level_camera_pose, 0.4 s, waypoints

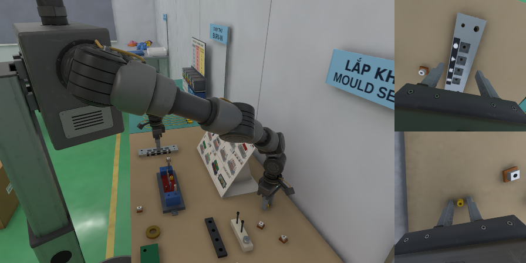R 285 714 727, 0 100 0, -71 0 -70, 30. L -218 678 1140, 0 100 0, -25 0 97, 74. Base. Camera 728, 0 46 89, 100 0 0
R571679432500600500429500430030 L445669535500600500475500597074 B500500500

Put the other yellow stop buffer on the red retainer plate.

R571679432500600500429500430000 L445670535
